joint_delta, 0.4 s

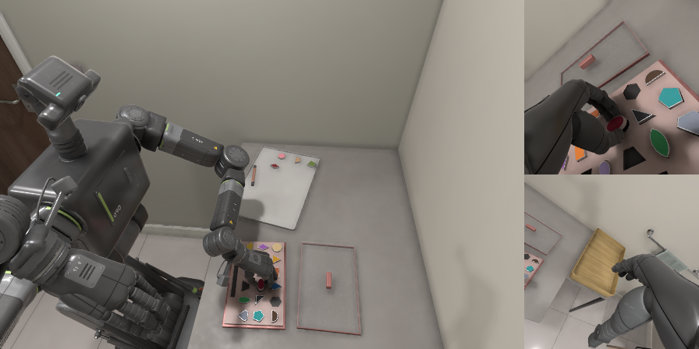R joints 126 74 -66 116 -81 110 -137, 313 -341 498, 0 0 -100, 100 0 0, 96, tips 15 -12 123, 21 106 124, 4 106 125, -13 107 122, -28 104 102. L joints 61 12 -87 97 24 -92 92, 446 -32 39, 0 0 -100, -99 -14 0, 17, tips 15 -30 124, 23 -62 125, 7 -62 125, -10 -42 56, -22 -42 51. Torso joints 346. Base. Camera 590 -538 1019, -17 70 -70, 98 19 -4

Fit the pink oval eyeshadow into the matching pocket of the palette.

L498503498503498503498486t501491498i499503499m500504498r500501501l500500500 B500500500
